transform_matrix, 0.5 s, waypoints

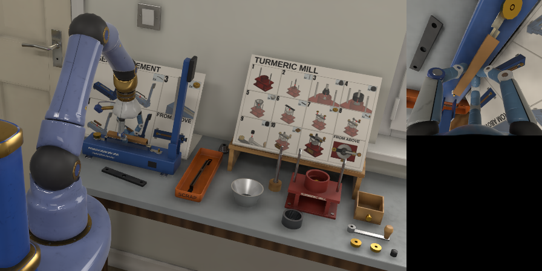R 578 68 87, 12 0 -99, 99 4 12, 13, tips 0 -22 147, 8 8 143, -7 8 143. Base. Camera -833 -613 947, 84 25 -47, 33 -94 9
matrix: -0.038 0.992 0.122 0.578 0.999 0.038 0.000 0.068 -0.004 0.122 -0.993 0.087; gripper: 0.013; thumb: 0.000 -0.022 0.147; index: 0.008 0.008 0.143; middle: -0.007 0.008 0.143
base: 0.000 0.000 0.000

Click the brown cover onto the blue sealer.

matrix: -0.047 0.999 -0.028 0.583 0.999 0.047 0.000 0.068 0.001 -0.028 -1.000 0.077; gripper: 0.000; thumb: 0.000 -0.010 0.142; index: 0.004 0.001 0.140; middle: -0.003 0.001 0.140
base: 0.000 0.000 -0.001
